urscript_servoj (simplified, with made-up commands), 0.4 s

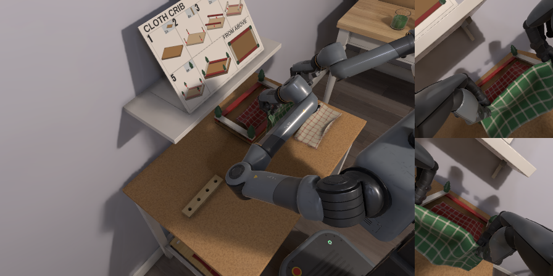R joints 83 85 -97 125 52 -44 72, 579 -202 169, 1 5 -100, 99 13 1, 0, tips 17 32 124, 24 48 124, 6 48 125, -14 43 56. L joints 54 28 -59 112 24 -100 83, 549 -24 167, 2 -3 -100, -99 -13 -2, 0, tips 16 -34 124, 24 -51 125, 6 -50 126, -14 -43 56. Torso joints 645. Base. Camera -42 614 1058, 55 -32 -77, -59 -80 -9
right: servoj([1.4490, 1.4775, -1.6861, 2.1799, 0.9052, -0.7723, 1.2492])
right: rq_move(255)
right: set_thumb([0.017, 0.032, 0.124])
right: set_index([0.024, 0.048, 0.124])
right: set_middle([0.006, 0.048, 0.125])
right: set_ring([-0.014, 0.043, 0.056])
left: servoj([0.9358, 0.4974, -1.0291, 1.9566, 0.4249, -1.7483, 1.4553])
left: rq_move(255)
left: set_thumb([0.016, -0.034, 0.124])
left: set_index([0.024, -0.051, 0.125])
left: set_middle([0.006, -0.050, 0.126])
left: set_ring([-0.014, -0.043, 0.056])
set_torso([0.645])
set_base([0.000, 0.000, 0.0000])

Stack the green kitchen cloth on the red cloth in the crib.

right: servoj([1.4496, 1.4039, -1.6643, 2.0759, 0.9149, -0.7553, 1.2300])
right: set_thumb([0.018, 0.046, 0.119])
right: set_index([0.022, 0.041, 0.121])
right: set_middle([0.006, 0.041, 0.121])
right: set_ring([-0.013, 0.043, 0.056])
left: servoj([0.9676, 0.4962, -1.0199, 1.8716, 0.4113, -1.6829, 1.4158])
left: rq_move(254)
left: set_thumb([0.018, -0.050, 0.119])
left: set_index([0.023, -0.043, 0.122])
left: set_middle([0.006, -0.041, 0.121])
left: set_ring([-0.013, -0.042, 0.057])
set_base([0.000, 0.000, 0.0004])
